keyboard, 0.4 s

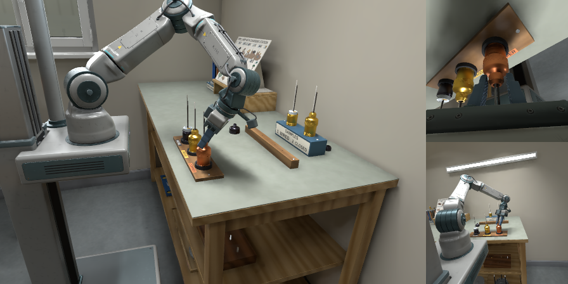R -19 334 792, -47 87 17, -33 1 -94, 30. Base. Camera 432, 1 39 92, 100 -2 0

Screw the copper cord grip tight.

> a1 f1 w1 q48
